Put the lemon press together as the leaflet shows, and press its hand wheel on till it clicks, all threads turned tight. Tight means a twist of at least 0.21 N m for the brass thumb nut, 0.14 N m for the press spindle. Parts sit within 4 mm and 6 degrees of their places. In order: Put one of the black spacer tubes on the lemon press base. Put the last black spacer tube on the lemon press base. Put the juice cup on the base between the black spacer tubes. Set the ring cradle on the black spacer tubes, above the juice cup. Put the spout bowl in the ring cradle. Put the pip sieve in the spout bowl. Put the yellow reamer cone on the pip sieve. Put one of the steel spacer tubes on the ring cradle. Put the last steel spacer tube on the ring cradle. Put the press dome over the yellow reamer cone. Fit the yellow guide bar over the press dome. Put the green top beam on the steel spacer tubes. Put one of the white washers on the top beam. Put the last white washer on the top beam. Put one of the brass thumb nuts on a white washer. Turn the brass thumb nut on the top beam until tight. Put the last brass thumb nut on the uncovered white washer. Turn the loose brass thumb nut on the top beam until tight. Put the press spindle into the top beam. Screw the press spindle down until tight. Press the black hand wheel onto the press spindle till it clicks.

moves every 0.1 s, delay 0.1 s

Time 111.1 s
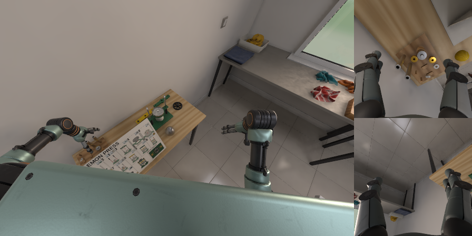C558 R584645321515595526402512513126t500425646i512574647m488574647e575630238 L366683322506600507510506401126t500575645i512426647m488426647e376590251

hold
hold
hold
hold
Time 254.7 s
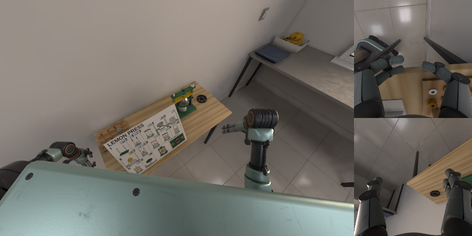C558 R583644320515595526401512513126t500425646i512574647m488574647e573631238 L366697293500600500453500588033t500526629i512476630m488475631e371586235

R501485499e499480497 L501484499e505489498
R501492498e499487496 Le505496498
L501498498500500500500
hold
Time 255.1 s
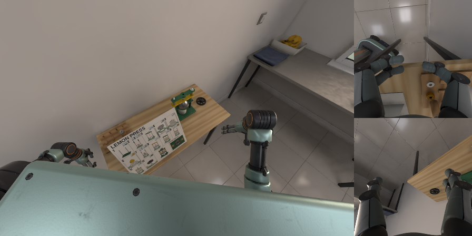C558 R583646320515596526402512513126t500425646i512574647m488574647e572630237 L366699293500600500453500588033t500526629i512476630m488475631e373587234

hold
hold
hold
R501499499 B498502491
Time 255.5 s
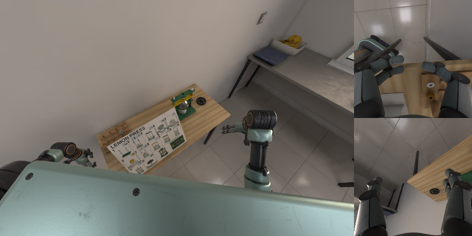C558 R583645320515596526401512513126t500425646i512574647m488574647e572630236 L366699293500600500453500588033t500526629i512476630m488475631e373587234

B495504475
B492507457
B490509446
B488511440
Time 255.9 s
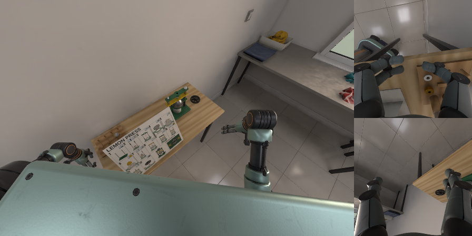C558 R583645320515596526401512513126t500425646i512574647m488574647e572630239 L366699292500600500453500588033t500526629i512476630m488475631e373587231

B489510444
B491508453
B494505468
B498503486
